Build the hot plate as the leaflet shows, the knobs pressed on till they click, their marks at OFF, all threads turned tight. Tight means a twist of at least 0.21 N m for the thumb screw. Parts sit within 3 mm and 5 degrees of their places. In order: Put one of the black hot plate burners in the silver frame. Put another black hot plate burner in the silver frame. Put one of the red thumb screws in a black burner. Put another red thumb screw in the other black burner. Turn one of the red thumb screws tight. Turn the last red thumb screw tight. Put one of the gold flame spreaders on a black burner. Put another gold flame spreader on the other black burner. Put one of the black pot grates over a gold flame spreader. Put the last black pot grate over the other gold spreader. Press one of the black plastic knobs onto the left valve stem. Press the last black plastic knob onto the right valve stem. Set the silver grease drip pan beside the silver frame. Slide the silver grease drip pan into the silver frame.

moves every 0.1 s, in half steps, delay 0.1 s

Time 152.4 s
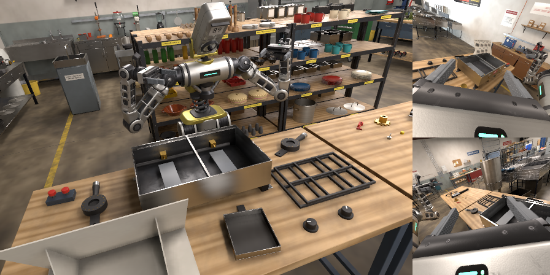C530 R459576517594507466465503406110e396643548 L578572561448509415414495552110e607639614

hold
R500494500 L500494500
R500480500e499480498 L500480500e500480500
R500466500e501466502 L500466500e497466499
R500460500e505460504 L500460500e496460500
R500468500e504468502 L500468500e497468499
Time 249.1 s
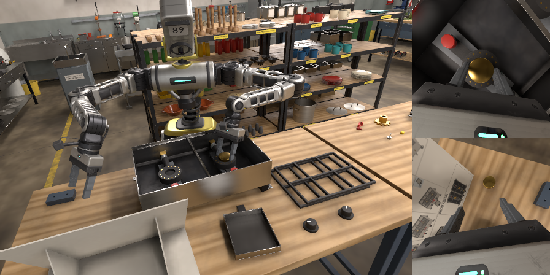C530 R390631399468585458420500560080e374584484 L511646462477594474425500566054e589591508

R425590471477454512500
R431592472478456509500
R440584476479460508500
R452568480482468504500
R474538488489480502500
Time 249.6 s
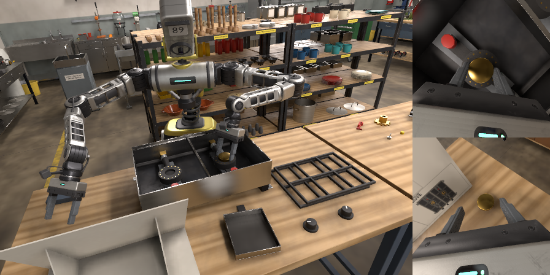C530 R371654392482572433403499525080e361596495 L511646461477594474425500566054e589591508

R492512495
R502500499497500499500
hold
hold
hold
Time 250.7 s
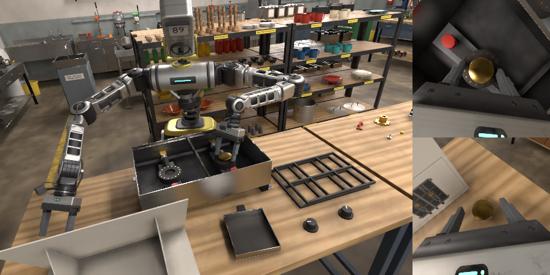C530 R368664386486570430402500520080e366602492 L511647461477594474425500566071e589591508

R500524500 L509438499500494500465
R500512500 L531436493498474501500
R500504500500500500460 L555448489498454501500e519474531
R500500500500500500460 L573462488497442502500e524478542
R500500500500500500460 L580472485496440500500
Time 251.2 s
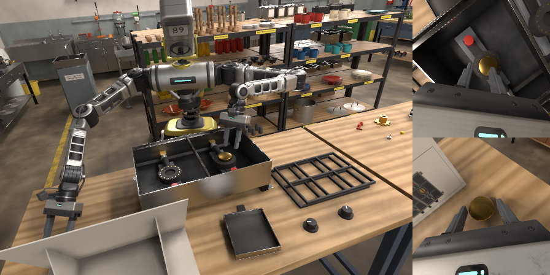C530 R368668385486570430402500520054e368605491 L519633460483593468412500547036e591586511

R498500501500500500490 L585478485496442500500
R498500501500500500490 L585480485496442500500
R498500501500500500490 L585484485496440500500
R500500500 L588488485496440500500
L589492487494442499500
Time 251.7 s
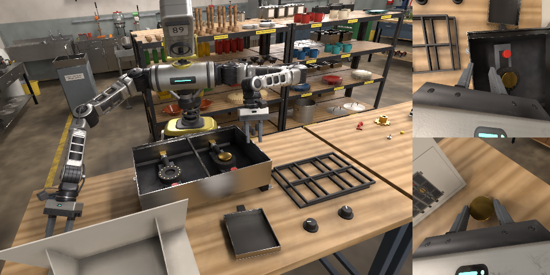C530 R368668386486570430402500520054e368605491 L542627456502592460400499493036e596584523

L587496488496442498500
L587500488496440498500
L588504490496440498500
L586510491497442495500
L585518492497442495500
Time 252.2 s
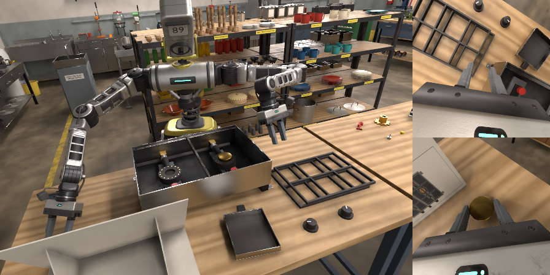C530 R368668386486570430402500520054e368605491 L566627453525590464419499441036e598585528

L580528492497442495500
L577536495498442497500
L571544496498442497500e496504482
L566552496497440495500e494502475
L562554497499442494500e489508467
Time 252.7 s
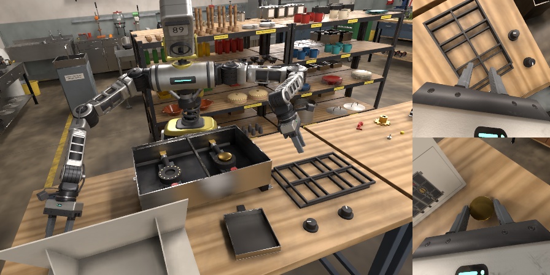C530 R368668386486570430402500520054e368605491 L587637451544588482462500408036e597586526

L560558498499442494500
L557560500500442496500
L552560500500442496500
L545552500500448496500
L538542500500460496500
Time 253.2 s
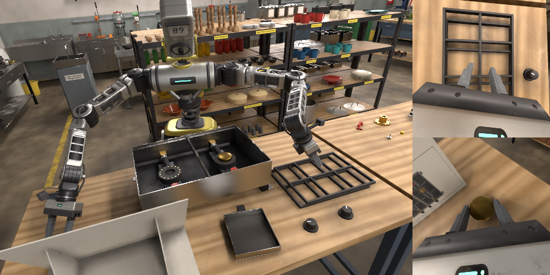C530 R368668386486570430402500520054e368605491 L602652451551586508516500401036e593590516

L522524501501478497500
L507508500
hold
L500500500500500500500
L500500500
hold
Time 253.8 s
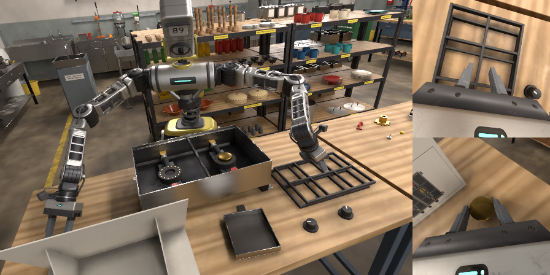C530 R368668386486570430402500520054e368605491 L606657451551585516530500405036e591593511

hold
R505466504500498500500 L511528503
R513432513500494500500 L520554509
R535418537498482501500e446452541 L515556509
R558428567500472500500 L507540503
R570438581500470500500 L500522500
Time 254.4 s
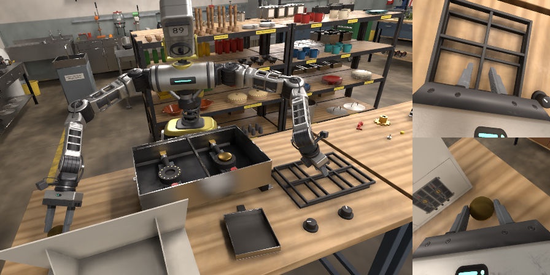C530 R371657389490570429401500514054e361599496 L609665452551585516530500405036e590595511

R574440584500468500500 L498508501500500500464
R576438584499468498500
R575438585499468498500
R575440585500466500500
R575440585500466500500
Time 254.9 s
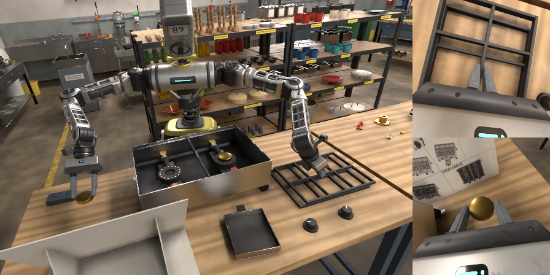C530 R390641412510569429401500486054e349591512 L609668452551585516530500405008e590596511

R577442586502468499500
R581444584502468499500
R587452582500468500500
R592460579499468498500e495486508
R603480570499466498500e505490485
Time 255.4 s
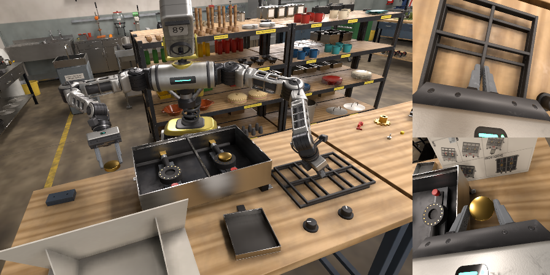C530 R411627434530570435410500457054e344587522 L609668452551585516530500405008e590596511

R610500559500466500500e517496459
R614526542500468500500
R610544525500470500500
R598550517502472499500
R578542512499476498500
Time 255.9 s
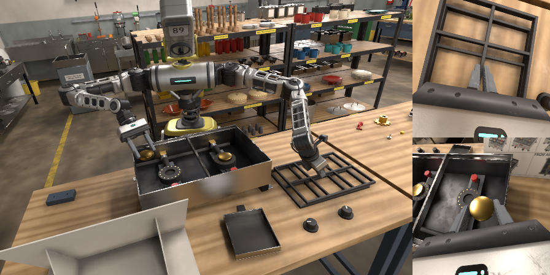C530 R440630448548570447426500433054e350588510 L609668452551585516530500405008e590597511

R544524506499486498500
R515506502
R500498500
hold
hold
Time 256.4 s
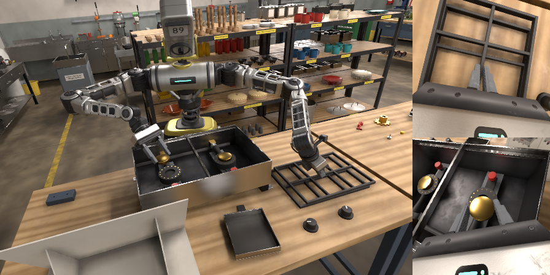C530 R451636449554569453434500425054e355592502 L609668452551585516530500405008e590597511

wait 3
R517508485 L499464498
R531518471 L498430497500504500500
R532524473 L497408483497520499500
R523526481 L489404474499536498500
R513524490 L481408465499542498500
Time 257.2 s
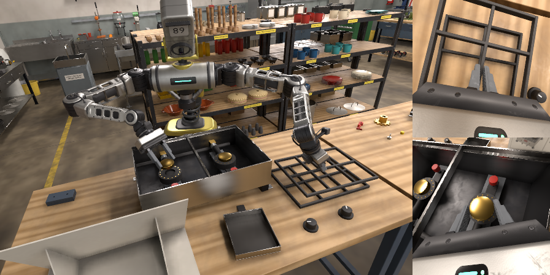C530 R456639445554570453434500425054e359594497 L608658451551585513523501403008e592593513

R502522496 L480414461499542498500
R497518499e500502500 L478420462499542498500
R498516504 L477420460499542498500
L475422459499542498500
R500510500 L471424461499542498500
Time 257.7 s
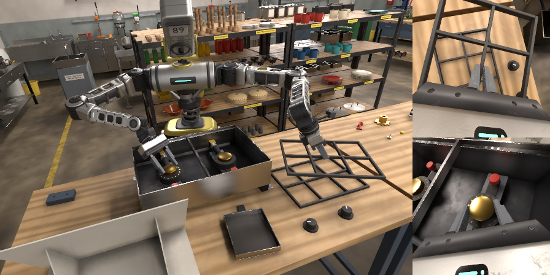C530 R458644443554569452434500425054e361596495 L603637441551585491482500402008e593587516

L462426465497542499500
L452430469497542499500
L444436474499544498500e497480495
L433444480499544498500e498480497
L426454487499542498500e498488497
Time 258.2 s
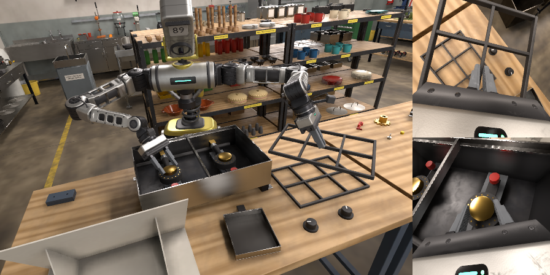C530 R458644443554569452434500425054e361596496 L592619432543585471444500417008e593583515

L420464493499542498500e499494498
L418472497497542499500e499494498
L415478504497542499500e500494500
L414486509500544500500e501498502
L415492511500544500500e501498502
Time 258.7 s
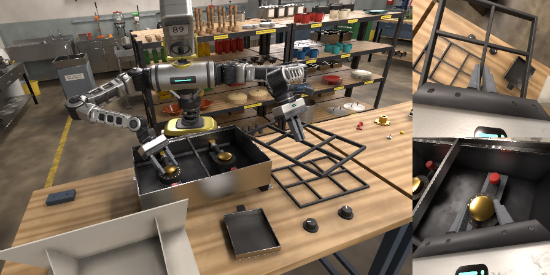C530 R458644443554569452434500425054e361596496 L571612430528585455415500447008e593581515

L415492511497542499500e499498498
L414492514497542499500e497496495
L412494515500544500500e493494488
L415492515500542500500
L424492514498536501500
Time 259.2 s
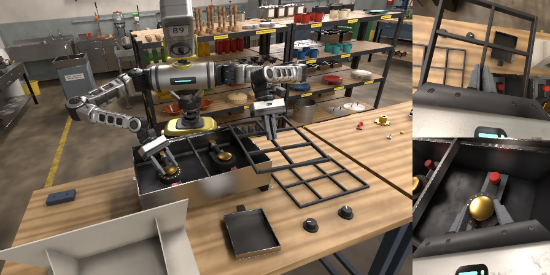C530 R458645443554569453434500425054e361597495 L548612434507585448401500486008e592580514

L439494512498530501500
L467494507497518499500
L488492503
hold
hold
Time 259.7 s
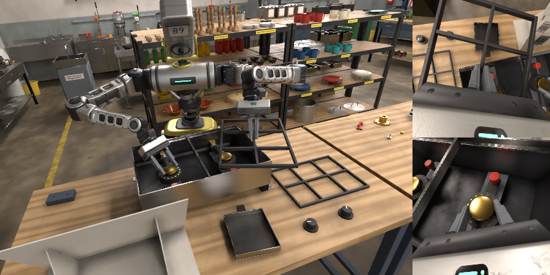C530 R458645443554569452434500425054e361597495 L535612436496585447400500509008e591580511

hold
hold
R500502500500500500517 L467500507498494501500
L431508510498490501500
L398516514500488500500
R498492501 L386516514498488501500
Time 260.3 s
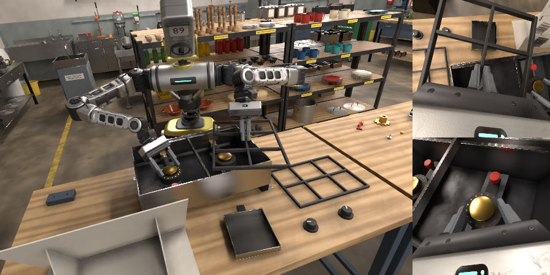C530 R458646443554570453434500425071e362597495 L526614437499585447400500502008e588580506

R497462502 L381518518498488501500e415492414
R487432499500502500500 L384518518498486501500e407490419
R454422491502504503500 L384518518498486501500e397492425
R421430483503504505500 L383518517498486501500
R399438478505504504500 L381518518500486500500
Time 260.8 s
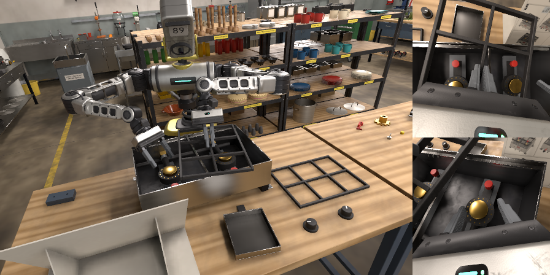C530 R451632442552571452432500426071e359590497 L495620440506585447401500487008e565579484

R392446478506506506500 L381518518500486500500
R389448477506506506500 L383518517498486501500
R389452477506506506500 L386518517498486501500
R386456477506506506500 L398516519497488499500e384500492
R386460477506504506500 L417510514497490499500e407482502
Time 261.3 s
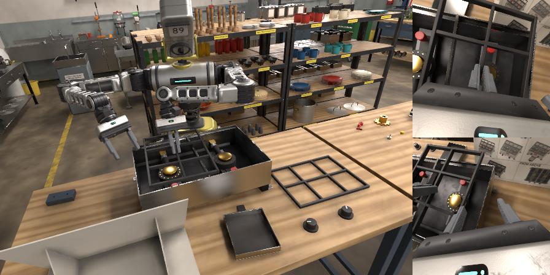C530 R422618435546576453429500430071e348584513 L463627444514585449404500472008e531582473

R385466475504504507500 L453502508e448480504
R384476476504506507500 Le485486502
R383486474506506506500
R384492476506506506500
R393500480505506504500
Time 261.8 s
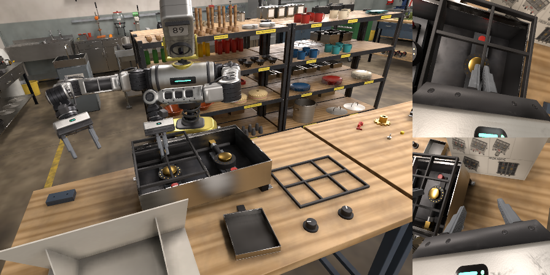C530 R390611428540580456426501433071e345582520 L455629446516585449405499469008e518579473

R412500484503504505500
R451500490 L501492502497498499500
L501492502
R500500500500502500500
hold
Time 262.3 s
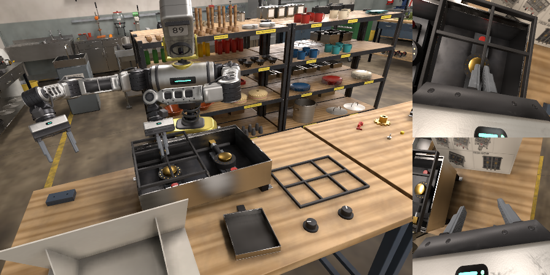C530 R375612425537582457424500435071e345582519 L455629446517585449405500468008e518579473

L499492503500500500500
hold
hold
hold
L500506504497500499500
L500520507
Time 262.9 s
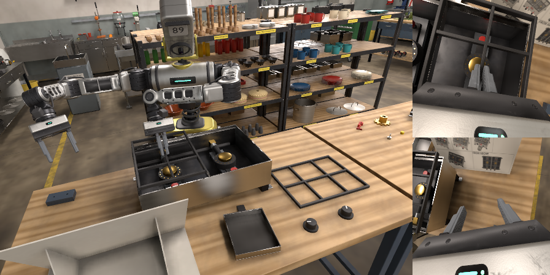C530 R375612425537582456424500435071e345582519 L455629446516585450405500468008e518579473

L499522506
L499514503
L499510503
L499508503
L499502503
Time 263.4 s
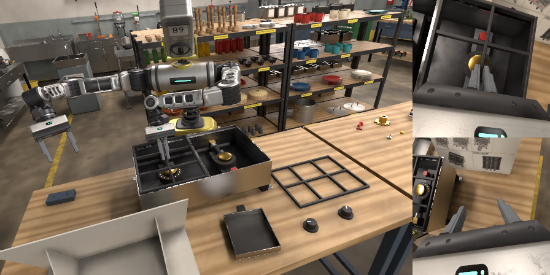C530 R375612425537582456424500435071e345582519 L455635446517585449405500468008e518582473

hold
hold
L500502500500500500517
hold
hold
